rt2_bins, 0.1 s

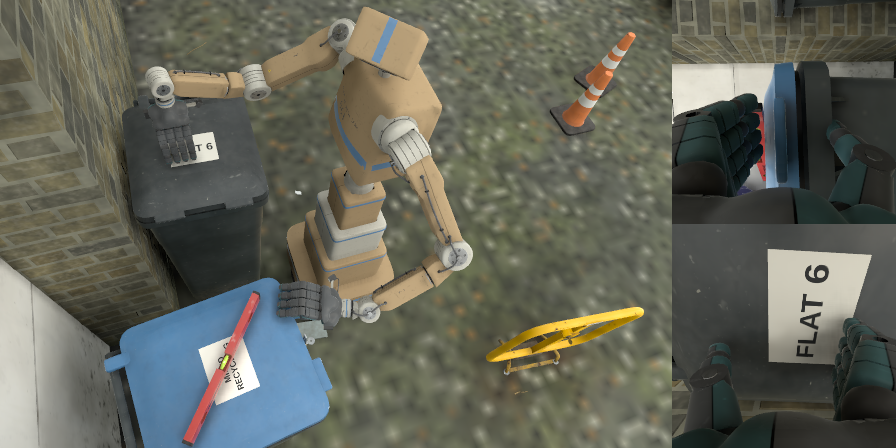R 662 -240 1108, 0 0 -100, 0 100 0, 156, tips 0 -96 181, 43 93 184, 14 93 184, -14 93 184, -43 93 184. L 448 466 1034, 93 -35 -6, -6 2 -100, 93, tips 0 72 179, 43 -47 183, 14 -47 183, -14 -47 183, -43 -47 183. Camera 608 943 2499, -25 -43 -87, -94 32 11

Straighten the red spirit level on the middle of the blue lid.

0 128 128 128 128 128 128 0 128 128 128 128 128 128 128 128 128 128 128 128 128 128 128 128 125 128 128 127 130 129 128 128 128 128 128 128 128 128 128 128 128 128 128 128 128
